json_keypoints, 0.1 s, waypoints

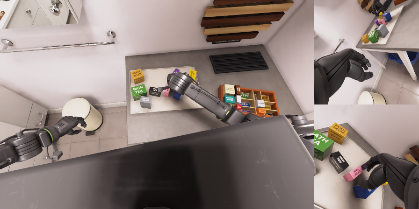R 467 -156 111, 0 0 -100, 99 -13 0, 35, tips 12 16 104, 20 63 105, 6 63 105, -8 34 56, -18 33 50. L 323 284 140, 8 -6 -99, -78 61 -10, 12, tips 13 -26 105, 20 -52 105, 6 -51 105, -9 -34 56, -18 -33 50. Base. Head -12 66. Camera 111 -11 729, 40 -8 -91, -20 -98 0
{"right": {"points": [467.4, -155.5, 230.7, 439.5, -152.1, 110.9, 494.4, -159.0, 110.6], "thumb": [12.0, 15.5, 104.3], "index": [19.9, 63.5, 105.2], "middle": [5.6, 63.3, 105.2], "ring": [-8.4, 33.8, 55.5], "little": [-18.1, 32.7, 49.9]}, "left": {"points": [313.0, 291.5, 259.6, 310.3, 294.1, 138.6, 335.6, 274.2, 141.9], "thumb": [12.5, -26.5, 104.5], "index": [20.1, -51.8, 104.8], "middle": [5.7, -51.2, 105.1], "ring": [-8.6, -33.7, 55.6], "little": [-18.3, -33.0, 50.0]}, "base": [0.0, 0.0, 0.000], "head": [-0.202, 1.151]}

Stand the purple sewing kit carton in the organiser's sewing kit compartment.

{"right": {"points": [490.8, -84.8, 215.9, 465.6, -74.6, 95.9, 516.2, -95.6, 96.0], "thumb": [12.1, 15.5, 104.4], "index": [19.8, 62.8, 105.1], "middle": [5.6, 63.1, 105.1], "ring": [-8.5, 33.9, 55.1], "little": [-17.9, 32.7, 49.9]}, "left": {"points": [313.0, 291.7, 259.6, 310.5, 294.2, 138.6, 335.6, 274.5, 141.9], "thumb": [12.6, -26.3, 104.1], "middle": [5.7, -50.8, 104.4], "ring": [-8.6, -33.7, 55.7], "little": [-17.9, -32.1, 49.5]}, "base": [0.0, -0.1, 0.000], "head": [-0.201, 1.136]}
